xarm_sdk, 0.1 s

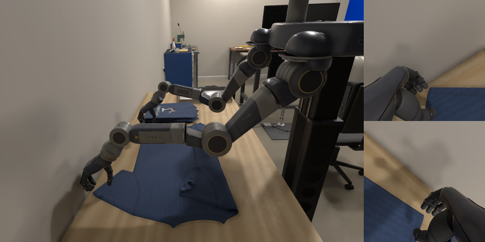R 659 -279 50, 0 0 -100, 99 11 0, 42, tips 15 19 124, 21 76 125, 4 75 125, -12 76 122, -28 78 109. L 732 233 49, 0 0 -100, -99 -10 0, 42, tips 15 -18 125, 21 -75 125, 4 -75 125, -13 -76 121, -28 -78 109. Base. Camera 383 824 570, 6 -91 -42, -100 -5 -3
right.set_servo_cartesian([659.3, -279.2, 49.7, -179.9, 0.0, 96.2])
right.set_gripper_position(371)
right.move_thumb(15.2, 18.6, 124.4)
right.move_index(21.1, 75.6, 125.3)
right.move_middle(3.9, 75.4, 125.3)
right.move_ring(-12.3, 75.6, 122.1)
right.move_little(-27.7, 77.9, 109.4)
left.set_servo_cartesian([732.0, 233.4, 49.1, 179.9, 0.1, -84.2])
left.set_gripper_position(373)
left.move_thumb(15.3, -18.1, 124.9)
left.move_index(20.7, -75.0, 125.4)
left.move_middle(4.3, -75.4, 125.5)
left.move_ring(-12.7, -76.0, 121.3)
left.move_little(-27.9, -77.7, 109.1)
base.move(0.0, 0.0, 0.0)

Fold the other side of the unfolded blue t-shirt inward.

right.set_servo_cartesian([657.3, -279.8, 34.8, -179.9, 0.0, 96.1])
right.set_gripper_position(369)
right.move_thumb(15.4, 17.8, 124.5)
right.move_index(21.1, 75.7, 125.3)
right.move_middle(3.8, 75.9, 125.4)
right.move_ring(-12.3, 75.4, 122.1)
right.move_little(-27.6, 77.7, 109.4)
left.set_servo_cartesian([730.3, 232.9, 35.1, 179.9, 0.1, -84.2])
left.set_gripper_position(371)
left.move_thumb(15.2, -18.3, 124.9)
left.move_index(20.9, -75.6, 125.5)
left.move_middle(4.3, -75.3, 125.5)
left.move_ring(-12.7, -75.8, 121.3)
left.move_little(-27.9, -77.5, 109.1)
base.move(-0.2, 0.0, 0.0)
